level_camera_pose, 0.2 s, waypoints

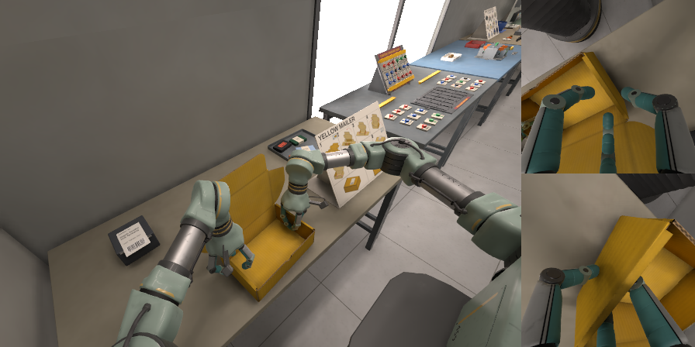R 65 658 502, -12 97 -20, -71 -22 -67, 7, tips 0 -22 142, 3 -4 147, -6 -4 147. L -109 574 330, 7 100 -1, -74 5 -68, 45, tips 0 31 147, 27 -15 147, -26 -15 146. Base. Camera 703, -4 64 77, 100 6 0
R516665376488597480429478433007t500500500i500500500m500500500 L473643332507600499426505432045t500500500i500500500m500500500 B500500500

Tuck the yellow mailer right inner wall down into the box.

R516665376488597480429478433040t500520490i462483460m541483460 L474643333506600500424504435044t500499500i498501500m501500500
